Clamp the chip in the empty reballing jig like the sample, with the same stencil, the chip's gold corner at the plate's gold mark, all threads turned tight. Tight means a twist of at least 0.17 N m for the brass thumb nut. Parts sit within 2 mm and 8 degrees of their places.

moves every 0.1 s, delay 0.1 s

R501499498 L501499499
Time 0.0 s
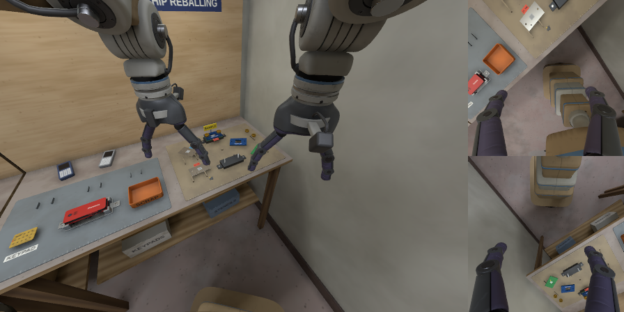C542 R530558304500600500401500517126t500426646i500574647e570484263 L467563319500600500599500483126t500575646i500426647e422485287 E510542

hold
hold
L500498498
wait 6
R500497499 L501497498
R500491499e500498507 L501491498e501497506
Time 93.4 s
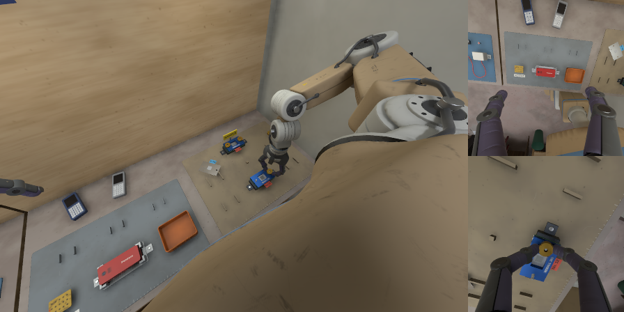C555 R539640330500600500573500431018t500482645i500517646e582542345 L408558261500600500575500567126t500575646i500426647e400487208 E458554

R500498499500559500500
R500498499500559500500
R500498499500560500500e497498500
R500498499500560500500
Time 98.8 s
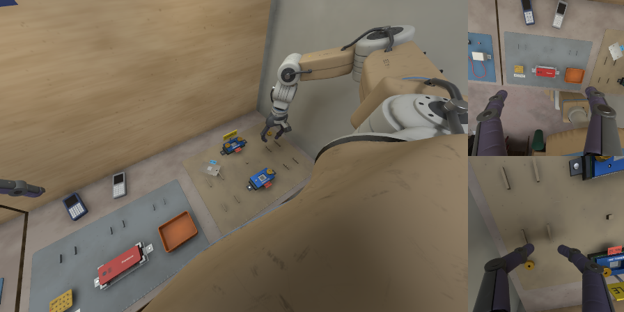C555 R546635373499600499409499459038t500472646i500527647e584538344 L408558261500600500575500567126t500575646i500426647e400487208 E458554

R507500539501456500500
R505502533502463500500e472499509
R503508520502476499500
R502513509502488499500
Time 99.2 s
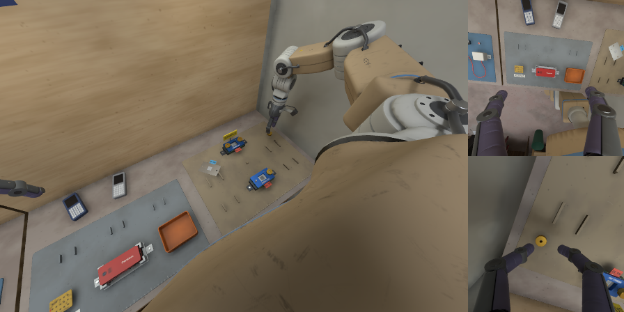C555 R549637389499600499448499414038t500472646i500527647e573538348 L408559261500600500575500567126t500575646i500426647e400487207 E458554

R501512501
R501507499501499500500e497510500
hold
R500499498500500500500
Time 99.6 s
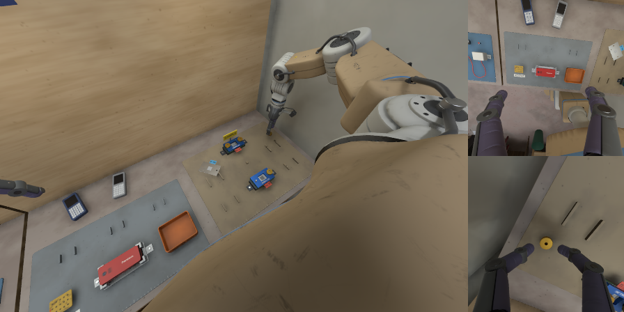C555 R549642391500600500454500411038t500472646i500527647e570542349 L408558261500600500575500567126t500575646i500426647e400487207 E458554

hold
hold
hold
R500499498
R500501498
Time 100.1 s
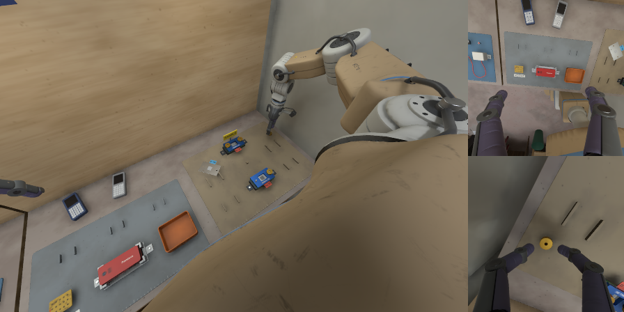C555 R549642391500600500454500411038t500472646i500527647e570542349 L408558261500600500575500567126t500575646i500426647e400487207 E458554

R500505498
R500507498
R499508498
R500508499
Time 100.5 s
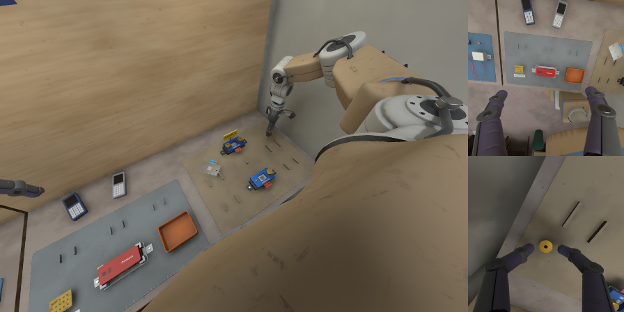C555 R549645391500600500454500411038t500472646i500527647e569543349 L408558261500600500575500567126t500575646i500426647e400487207 E458554

R500506499
R500502498t500506500i500494500
R500499498t500502500i500498500
Rt500506498i500492498
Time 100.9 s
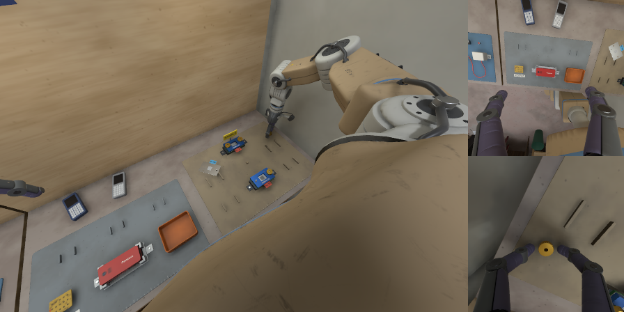C555 R549647391500600500454500411034t500474646i500525647e568545349 L408558261500600500575500567126t500575646i500426647e400487207 E458554

Rt500510497i500486496
Rt500512497i500483495
Rt500509498
Rt500509498i500489497
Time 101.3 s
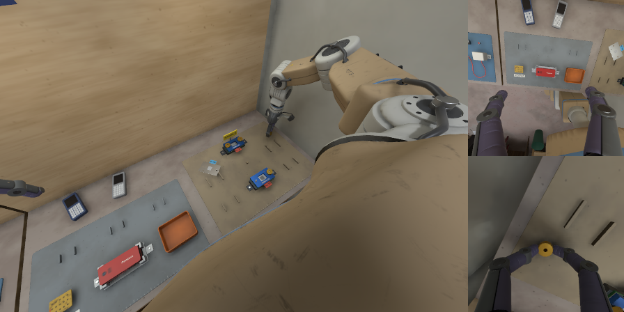C555 R549648391500600500454500411018t500481645i500517645e567546349 L408558261500600500575500567126t500575646i500426647e400487207 E458554

Ri500488496
Rt500509497i500487496
Ri500486495
R500496498
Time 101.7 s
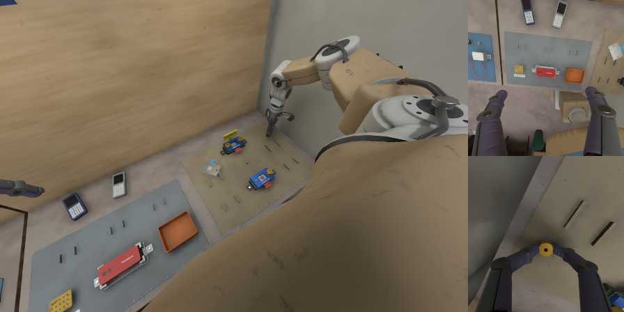C555 R549648391500600500454500411018t500482645i500517645e568546349 L408558261500600500575500567126t500575646i500426647e400487207 E458554

R500493498
R500485498500499500500
R499477496500496500500
R497474489500486500500
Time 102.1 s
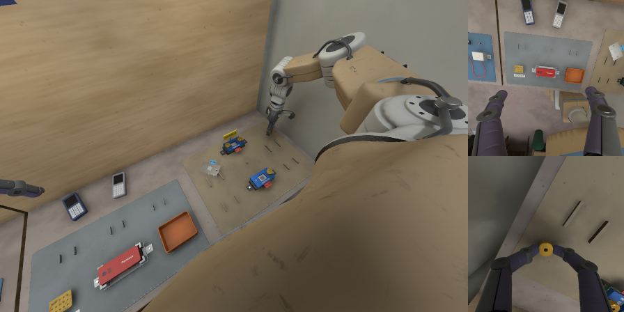C555 R549644391500600500456500410018t500482645i500517645e569544349 L408558261500600500575500567126t500575646i500426647e400487207 E458554

R495475482500474500500
R492483474500463500500
R490491468500453500500
R489496466500449500500
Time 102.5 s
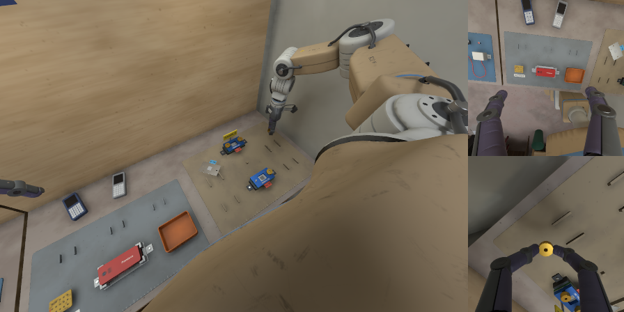C555 R545635381500600501509501400018t500482645i500517645e578537347 L408558261500600500575500567126t500575646i500426647e400487207 E458554

R489497466499449500500
R489498466499449500500
R489499467500449500500e504503498 Le501500503
R489498467500449500500e502504499
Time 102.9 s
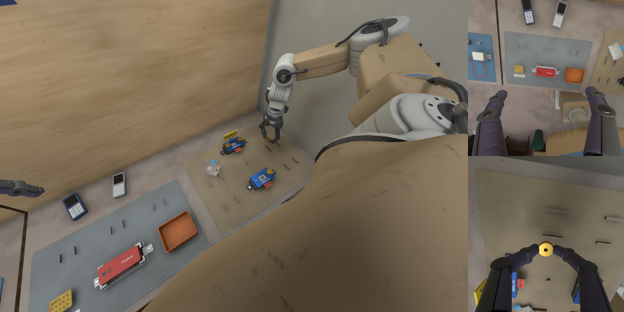C555 R540635367500600500576500435018t500482645i500517645e581536346 L408558261500600500575500567126t500575646i500426647e400487208 E458554

R489498466499448500500
R489498466499448500500
R489499465500448500500
R489499465500448500500
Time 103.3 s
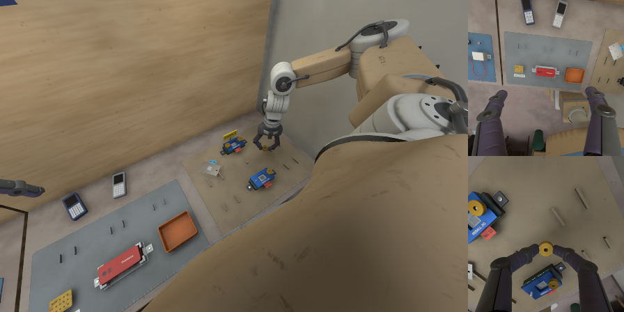C555 R536635352500600501600500508018t500482645i500517645e580537346 L408558261500600500575500567126t500575646i500426647e400487208 E458554

R489498466499448500500
R489498467499449500500e484497506
R489498466499448500500e481496507
R489498467500449500500e479499507
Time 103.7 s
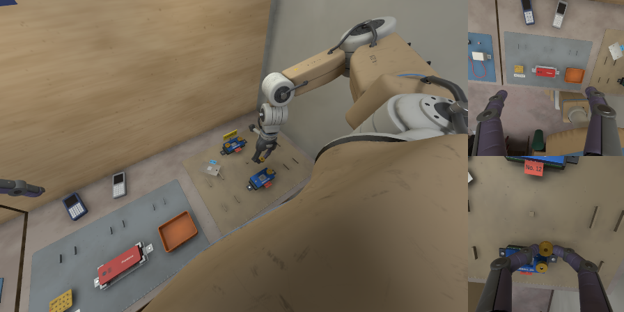C555 R531635338500600500564500577018t500482645i500517645e574536348 L408558261500600500575500567126t500575646i500426647e400487208 E458554

R489499467500449500500e476502507
R489499467499450500500e473503506
R490498469499454500500e472502505
R493499476500465500500e476502504
